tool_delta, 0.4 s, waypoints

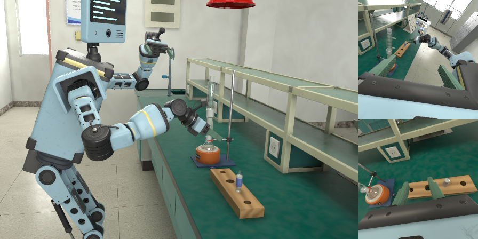R 159 366 1251, 80 55 24, 27 2 -96, 48. L -93 77 1726, 30 38 -88, -91 -15 -38, 110. Base. Camera 592, 1 24 97, 100 -3 0

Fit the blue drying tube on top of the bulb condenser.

R437610557486499509500 L500500500 B500500500
